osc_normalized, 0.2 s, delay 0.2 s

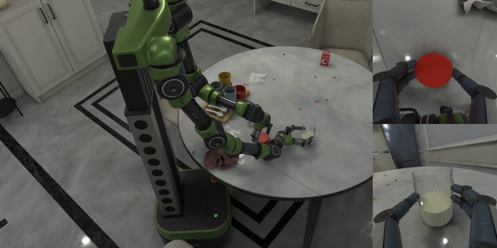R 664 -13 805, 96 25 -12, 25 -97 0, 61, tips 0 -39 145, 12 39 147, -12 39 147. L 447 15 779, 0 0 -100, 77 64 0, 64, tips 0 40 145, 12 -41 146, -12 -41 146. Base. Camera 277 -1228 2188, -12 70 -71, 99 2 -15

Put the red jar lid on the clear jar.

[0.000, 0.000, 0.000, 0.000, 0.000, 0.000, 0.26, 0.000, -0.007, 0.000, 0.000, 0.006, 0.000, 0.000, 0.006, 0.000, 0.211, 0.091, 0.183, -0.008, 0.010, 0.053, 0.21, 0.000, 0.007, 0.003, 0.000, 0.000, 0.000, 0.000, 0.000, 0.000, 0.000, 0.000, 0.000]
